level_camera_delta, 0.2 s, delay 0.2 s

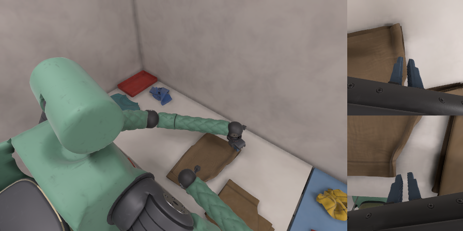R 117 1050 414, 26 96 12, 92 -21 -32, 12. L 398 1019 665, 28 96 2, 48 -12 -87, 11. Base. Camera 1124, 0 73 68, 100 0 0

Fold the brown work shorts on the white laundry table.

R496493504499476501500 L411483493506523501505 B500500500
